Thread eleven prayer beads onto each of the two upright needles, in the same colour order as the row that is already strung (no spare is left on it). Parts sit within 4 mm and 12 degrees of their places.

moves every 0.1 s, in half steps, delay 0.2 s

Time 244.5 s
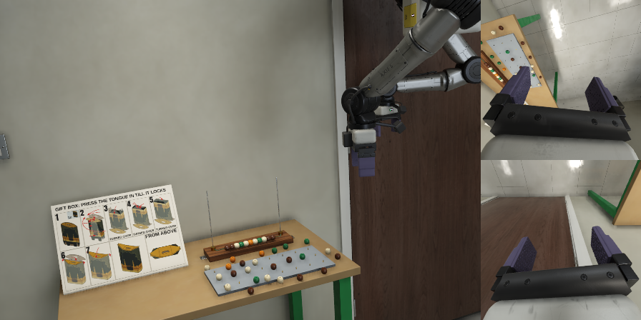C514 R638597707500600500410500456094e719542699 L565586551500600500487500401094e606486505

B504502417
B503502420
B503503423
B503503427
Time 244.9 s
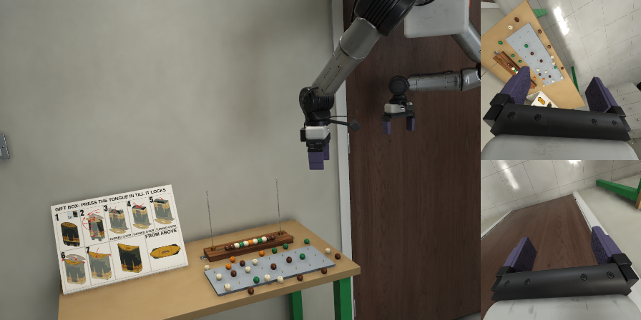C514 R652597710500600500402499479094e729542683 L544586576500600500463500407094e572486522

B502503432
B502502439
B502502446
B501502453
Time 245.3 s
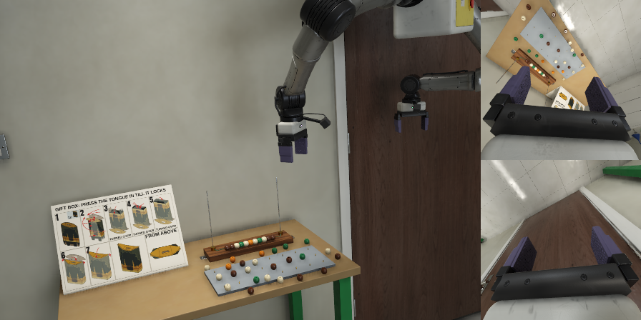C514 R665598709500600500400500501094e733542667 L530586603500600500444500417094e547486541

B500502460
B501501469
B501501478
B500501487
